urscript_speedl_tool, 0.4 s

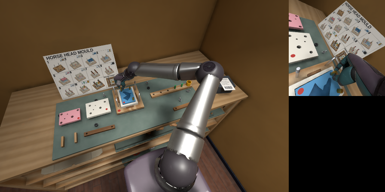R -155 655 587, -3 100 0, -82 -2 58, 1, tips 15 35 125, 16 57 126, 7 45 64, -10 43 57, -22 41 52. Base. Camera 751, 0 78 62, 100 0 0

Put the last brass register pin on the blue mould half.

speedl(in_tool([0.001, 0.000, 0.021, 0.00, 0.00, 0.00]), a=5)
rq_move(255)
set_thumb([0.000, 0.000, 0.000])
set_index([0.000, 0.000, 0.000])
set_middle([0.000, 0.000, 0.000])
set_ring([0.000, 0.000, 0.000])
set_little([0.000, 0.000, 0.000])
set_base([0.000, 0.000, 0.000])
